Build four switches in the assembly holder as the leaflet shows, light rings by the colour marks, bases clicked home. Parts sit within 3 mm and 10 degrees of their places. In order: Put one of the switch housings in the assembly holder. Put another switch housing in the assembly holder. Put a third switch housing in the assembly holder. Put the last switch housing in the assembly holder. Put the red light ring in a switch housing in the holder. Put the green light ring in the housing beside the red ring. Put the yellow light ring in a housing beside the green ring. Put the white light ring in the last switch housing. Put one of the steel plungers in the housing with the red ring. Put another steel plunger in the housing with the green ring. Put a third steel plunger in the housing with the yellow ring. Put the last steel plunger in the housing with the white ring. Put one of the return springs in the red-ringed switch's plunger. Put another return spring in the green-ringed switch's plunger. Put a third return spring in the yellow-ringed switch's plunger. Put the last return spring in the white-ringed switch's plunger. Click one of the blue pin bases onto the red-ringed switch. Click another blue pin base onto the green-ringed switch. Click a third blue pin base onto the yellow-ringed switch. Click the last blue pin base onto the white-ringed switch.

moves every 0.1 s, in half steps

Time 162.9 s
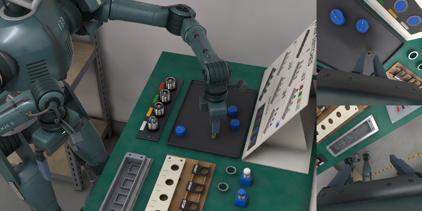C544 R437745457500600500445500416110e370710429 L533792529501600501512501401024e508742600

L500526500
L500528500
L500524500
L500516500
L498508499
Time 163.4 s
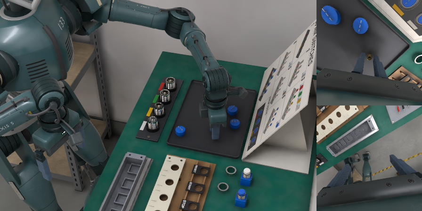C544 R437745457500600500445500416110e369710429 L533798529501600501511501401024e507744599

hold
L500500500
L500500500500500500487
hold
hold
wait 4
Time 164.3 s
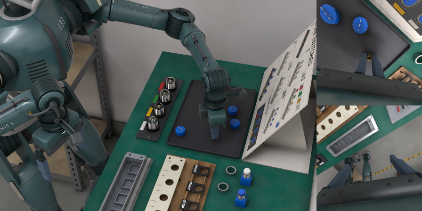C544 R437745457500600500445500416110e370710429 L533798528501600501511501401014e507745599

hold
L500498500
L500484500
L499468502
L489450504e506474508
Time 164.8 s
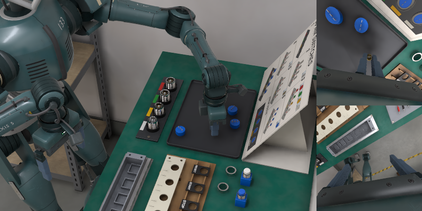C544 R437745457500600500445500416110e370710429 L532794529501600501511501401013e508743600

L473442506
L448456511
L423478515
L409492519
L402498521
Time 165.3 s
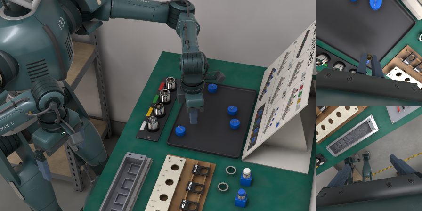C544 R437745457500600500445500416110e369710429 L514785533502600501511500401013e508741606

L397502522
L395502523e497506516
L402500521e498504509
L415502519e497508503
L439508513
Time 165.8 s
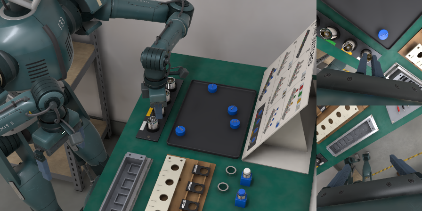C544 R437745457500600500445500416110e369710429 L491786538502600501511500401013e507743610

L462510507
L482506503500500503500
hold
hold
hold
L500504500
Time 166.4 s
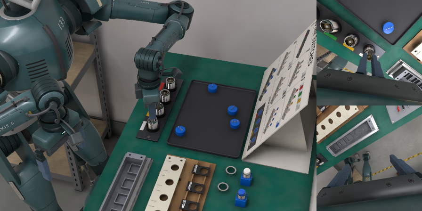C544 R437745457500600500445500416110e369710429 L486787539501600501511500401013e507744610

L500508500
L500510500
L500512500
L500512500
L500510500
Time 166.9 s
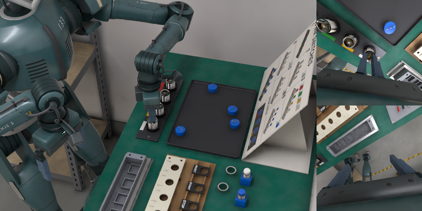C544 R437745457500600500445500416110e369710429 L486790539501600501511501401013e506746610

L500508500
hold
hold
hold
L500500500500500500507
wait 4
